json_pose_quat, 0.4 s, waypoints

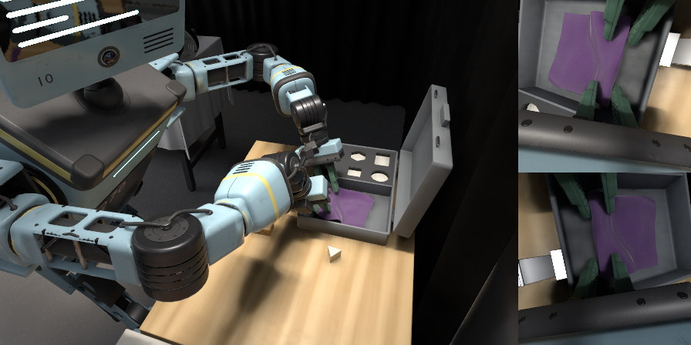R 559 134 31, 36 40 -84, 92 2 40, 22. L 564 216 32, 37 -30 -88, -92 0 -39, 22. Base. Camera 661 -493 667, -30 72 -63, 94 33 -7
{"right": {"position": [0.559, 0.134, 0.031], "rotation": [0.001, 0.643, 0.713, 0.280], "gripper": 0.022}, "left": {"position": [0.564, 0.216, 0.032], "rotation": [0.033, -0.662, 0.707, -0.245], "gripper": 0.022}, "base": [0.000, 0.000, 0.000]}

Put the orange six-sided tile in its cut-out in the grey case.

{"right": {"position": [0.555, 0.129, 0.041]}, "left": {"position": [0.560, 0.219, 0.042], "rotation": [0.033, -0.663, 0.707, -0.244]}}
